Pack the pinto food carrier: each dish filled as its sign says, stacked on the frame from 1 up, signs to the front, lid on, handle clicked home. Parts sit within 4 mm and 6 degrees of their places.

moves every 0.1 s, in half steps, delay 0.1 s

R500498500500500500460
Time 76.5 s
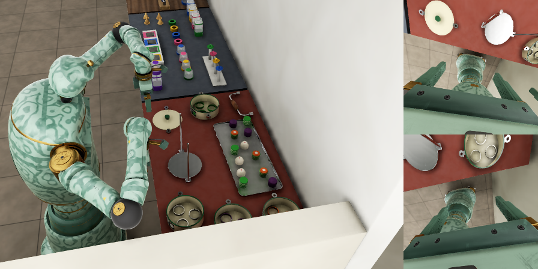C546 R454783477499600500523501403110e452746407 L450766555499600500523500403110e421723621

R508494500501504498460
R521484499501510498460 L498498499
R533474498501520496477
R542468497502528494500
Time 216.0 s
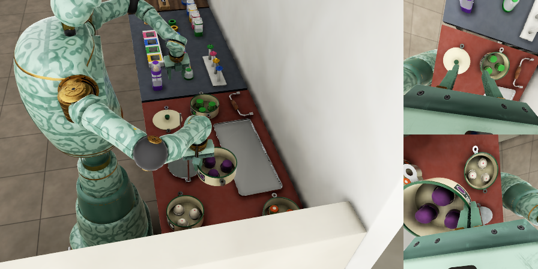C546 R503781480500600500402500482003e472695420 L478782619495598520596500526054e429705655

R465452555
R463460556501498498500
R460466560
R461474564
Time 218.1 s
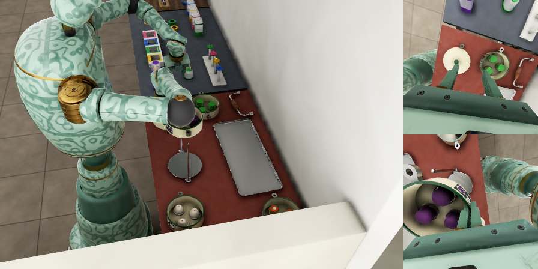C546 R471771529500600500402500479003e490694462 L478782619495598520596500526054e429705655

R495534503
R495544503501502498500
R498544501
R500534500
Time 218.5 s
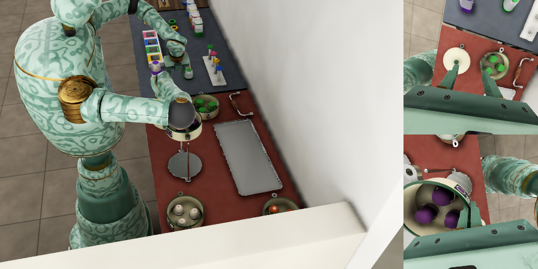C546 R471778529500600500402500480003e491698463 L478782620495598520596500526054e429705655

R501522498
R500516500
R500512500
R498506499
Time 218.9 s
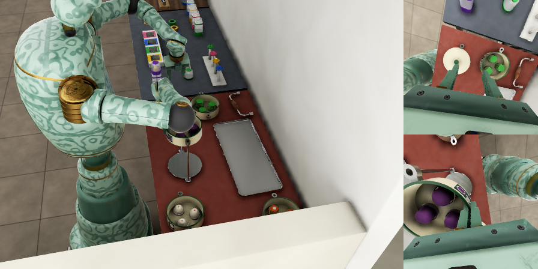C546 R471784529500600501402500481003e490702464 L478782619495598520596500526054e429705655

hold
hold
hold
hold
R500516500
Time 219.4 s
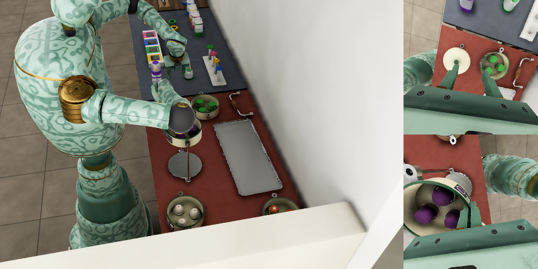C546 R470785529500600501402500481003e490703464 L478782619495598520596500526054e429705655

R500536500
R500556500
R500568500
R500574500
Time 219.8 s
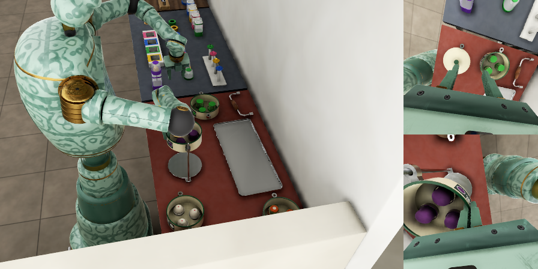C546 R470795529500600500402500481003e490708465 L478782619495598520596500526054e429705655

R500574500
R500574500
R500574500502502499500
R500574500
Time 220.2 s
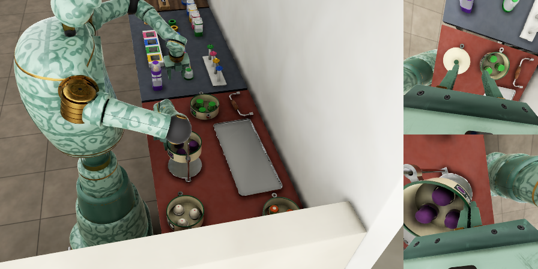C546 R470812530500600501402500481003e487719467 L478782619495598520596500526054e429705655

R498572499
R500566500
R500556500
R500540500
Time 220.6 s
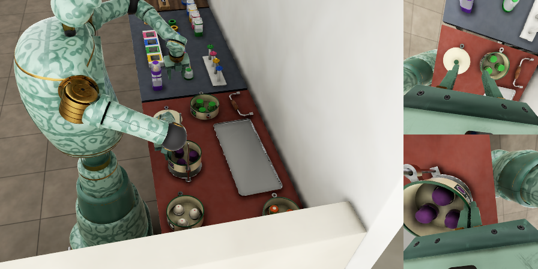C546 R470827530499600501402499481003e483729470 L478782619495598520596500526054e429705655

R500522500
R500508500
hold
R500498500
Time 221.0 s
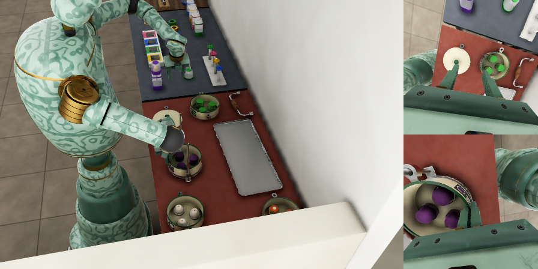C546 R470832530499600501402500481003e481733471 L478782619495598520596500526054e429705655

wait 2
R500502500
R500506500
R500506500
R502504501
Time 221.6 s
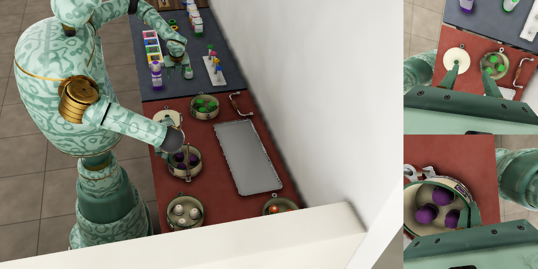C546 R470833530499600501402500481003e481734471 L478782619495598520596500526054e429705655

hold
R501502498500498500521
hold
R500502500
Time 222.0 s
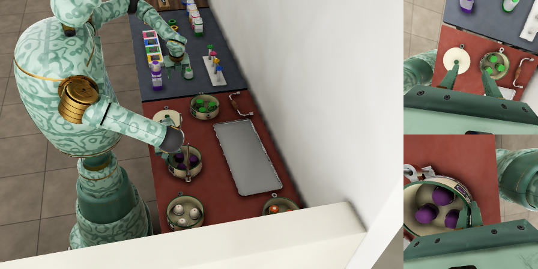C546 R470834530499600501402499481021e481734472 L478782619495598520596500526054e429705655

hold
hold
hold
R498476499
R495452497500500500506
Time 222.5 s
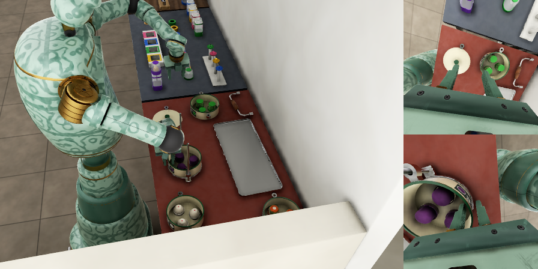C546 R470834530499600501402500481024e481735472 L478782619495598520596500526054e429705655

R477438477
R458438456
R444448444
R444460444
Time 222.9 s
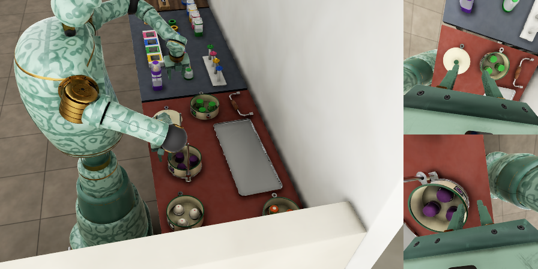C546 R466822525500600501402500481030e484727465 L478782620495598519596500526054e429705655

R456474455500502500500
R472486472
R487494486
R495498495
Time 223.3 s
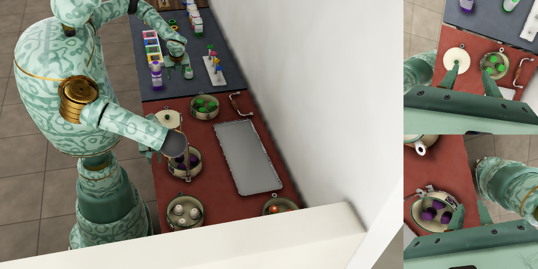C546 R457816516500600502402500481030e484725458 L478782619495598519596500526054e429705655

hold
hold
hold
B500500502
B500496508
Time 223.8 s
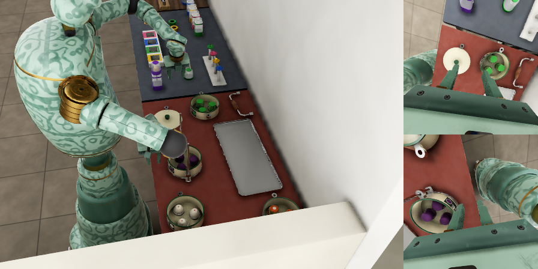C546 R456816515500600501402500481030e484725457 L478782620495598520596500526054e429705655

B500489521
B501481536
B501474550
R501500498 B502468560
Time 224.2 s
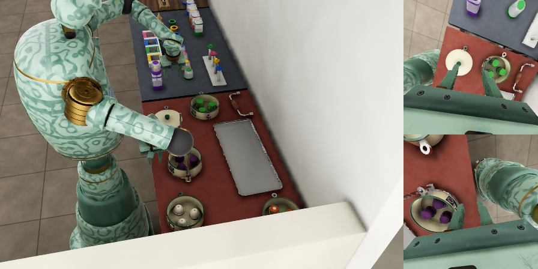C546 R458816515500600501403500474030e489725459 L472782621493598519594500534054e422705653

B502465568
B503463572
B503462573
B503463571
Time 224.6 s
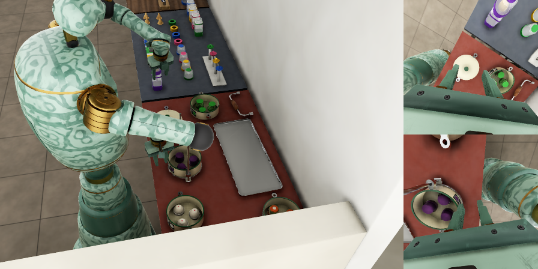C546 R465816514499600501411500455030e505725465 L456782620490598517585500552054e402705642

B502466565
B502471556
B501478544
B501485530
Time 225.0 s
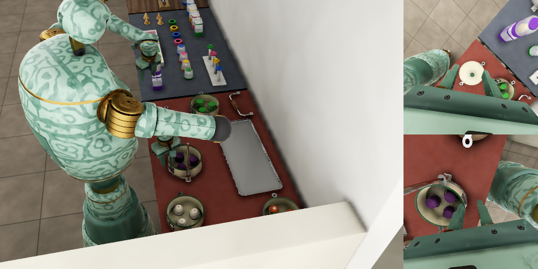C546 R471816515499600501421500439030e520725475 L443782617487598515574500567054e385705628

B500492515
hold
hold
R500476500498502499500 B500500500
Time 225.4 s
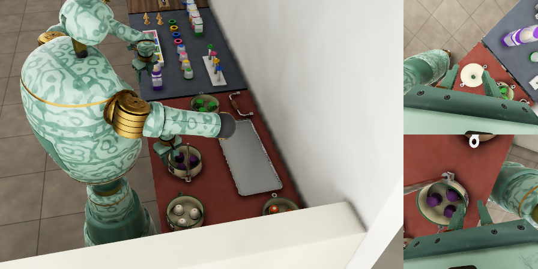C546 R472816515499600501423500436030e524725478 L440782617486598515571500570054e380705624

R503448497499504498500
R506422491497504497500
R510404486495506497500
R521398476493508494500
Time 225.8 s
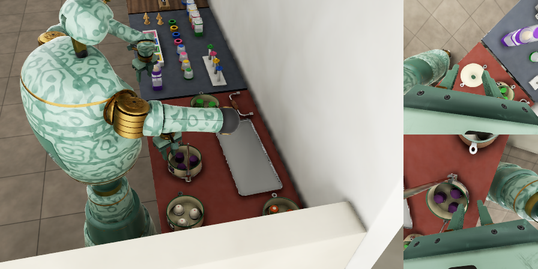C546 R473803514501600499422500438030e527718478 L440782617486598514571500570054e380705624

R534406465491510494500
R553428448491512496500
R568454431491512496500
R576478423491512494500
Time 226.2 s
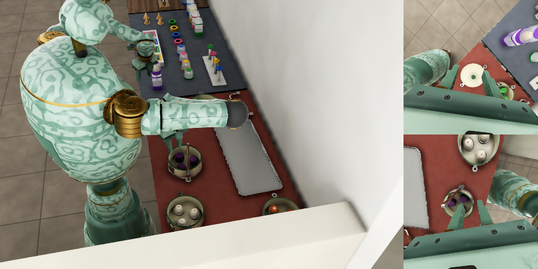C546 R482786506504600494417500444030e532704470 L440782617486598514571500570054e380705624

R579492419489512493500
R581500420489512495500
R582504422489512495500
R586510425489512493500e479498397
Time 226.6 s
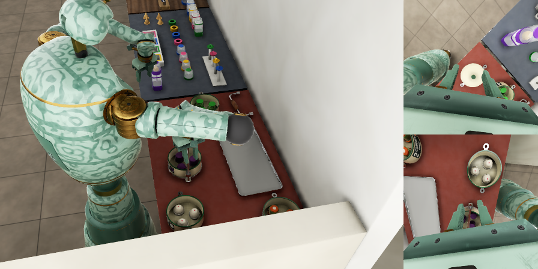C546 R499784489507599486413500451030e533697446 L440782617486598514571500570054e380705624

R587516428487512493500e474516402
R590526433487512495500
R594536442487512495500
R593546454489512495500e489522479
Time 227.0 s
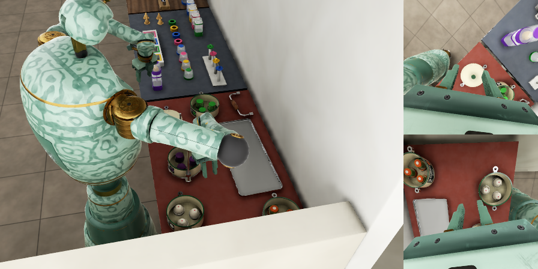C546 R518789474509597478409499459030e528698427 L440782617486598515571500570054e380705624

R593554462489512495500e497524495
R592560466489512495500e507520520
R591562470489512493500
R588562471489512493500
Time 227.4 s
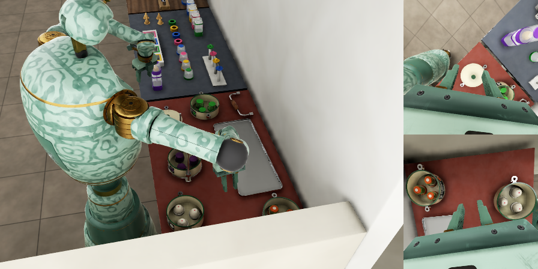C546 R537800467510595469405499468030e527702426 L440782617486598515571500570054e380705624

R588562473491510496500
R590564474493510496500
R590564474493508496500
R583558476493506496500
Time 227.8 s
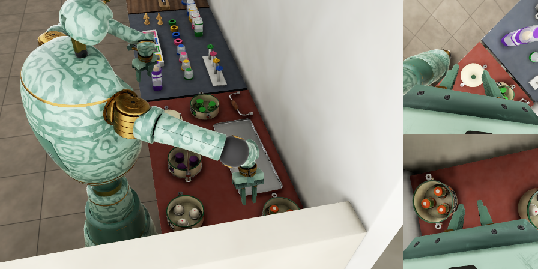C546 R556814461509592462403500475030e530709435 L440782617486598515571500570054e380705624

R573552480495506497500
R554538485497504497500
R534524490499502498500
R516512494
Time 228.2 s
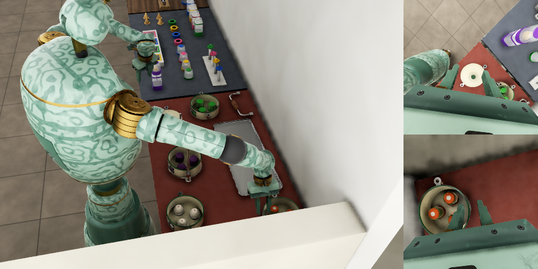C546 R569824457509590458402500479030e529719446 L440782617486598515571500570054e380705624

R507504498
hold
hold
hold
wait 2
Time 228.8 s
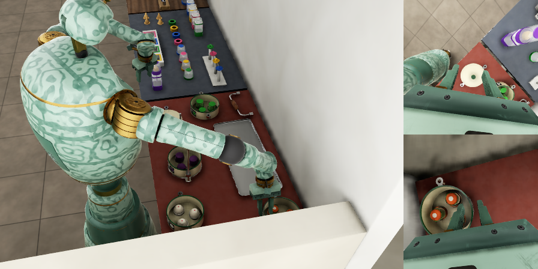C546 R570825457509590458402500479030e529721447 L440782617486598514571500570054e380705624

R499500498
hold
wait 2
R501516498
R501532498
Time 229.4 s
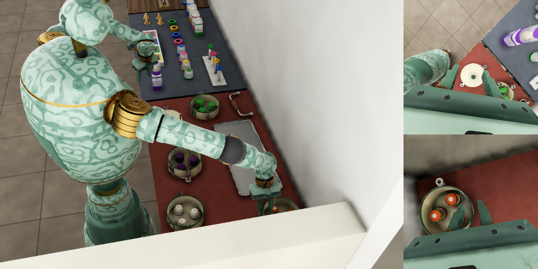C546 R570825456509590458402500479030e529721447 L440782617486598514571500570054e380705624

R500544500
R500546500
R500538500
R500524500
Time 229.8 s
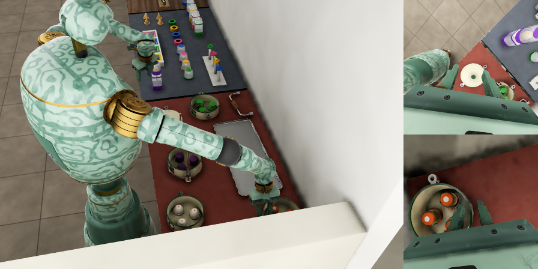C546 R570834456509590458402500479030e526729452 L440782617486598514571500570054e380705624

R501512498
R499504498
hold
hold
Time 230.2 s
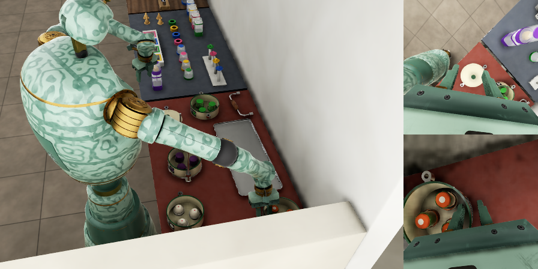C546 R570837456509590458402500479030e524732455 L440782617486598514571500570054e380705624

hold
R500498500498500499470
hold
hold
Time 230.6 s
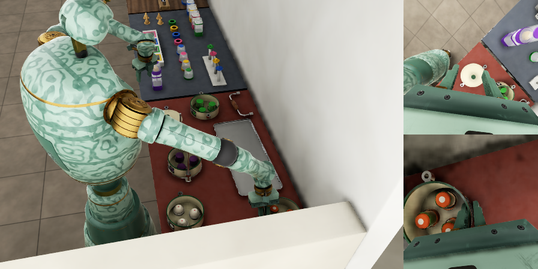C546 R570837456509590457402500479004e524732455 L440782617486598514571500570054e380705624

hold
R500500500500500500500
hold
hold
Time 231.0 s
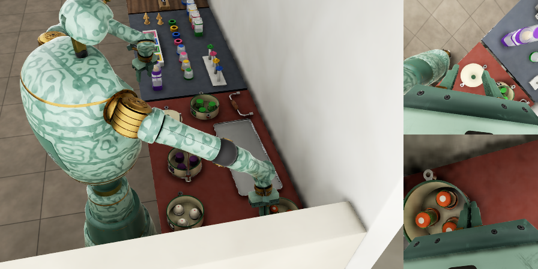C546 R570837456509590457402500479004e524732455 L440782617486598514571500570054e380705624

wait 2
R500482500
R500462500
R501440498
R497424503
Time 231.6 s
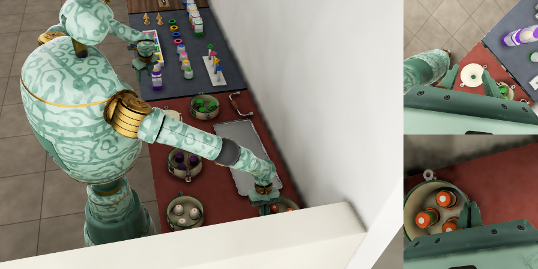C546 R570834456509590457402499479004e526729453 L440782617486598514571500570054e380705624

R490418514
R481422524
R473426532
R469430539
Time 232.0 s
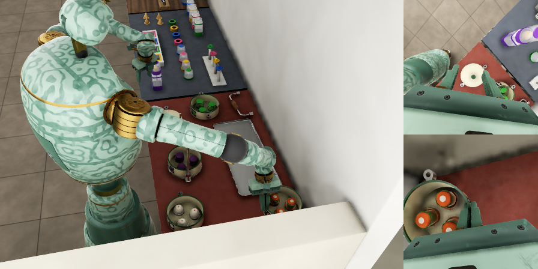C546 R568818459509590457402500479004e530715445 L440782617486598514571500570054e380705624

R466434543
R466436545
R466436545
R465436547
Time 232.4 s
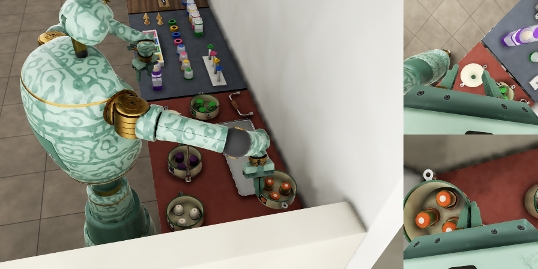C546 R562804468509590457402500479004e532706442 L440782617486598514571500570054e380705624

R465436547
R465436547
R465436547
R466438545
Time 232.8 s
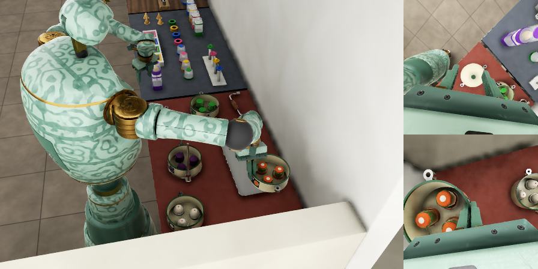C546 R555790477509590457402500479004e532699444 L440782617486598515571500570054e380705624

R470446538
R475456531
R484470521
R491480512
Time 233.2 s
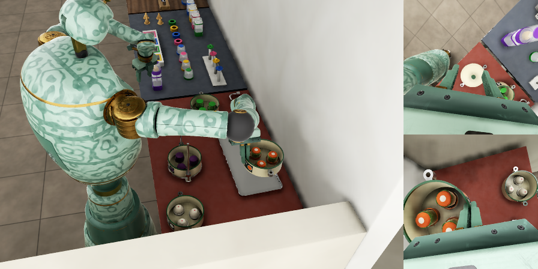C546 R548779486509590457402500479004e533693447 L440782617486598514571500570054e380705624

R494490507
hold
hold
hold
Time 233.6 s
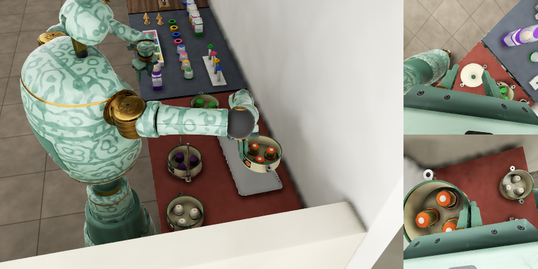C546 R547777488508590457402499479004e533692448 L440782617486598514571500570054e380705624

B500501499
B498505495
B496511490
B494518484
R496494501 B493524479
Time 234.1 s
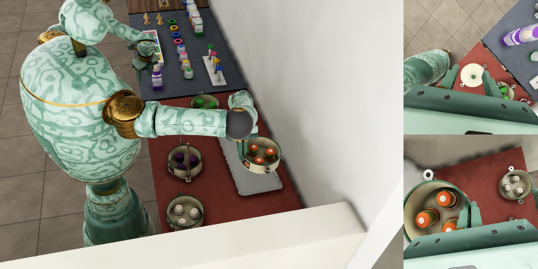C546 R545777487508590457402499481004e530692447 L440782617486598515572500569054e380705625

B491529474
B489533469
B488538465
B488542463
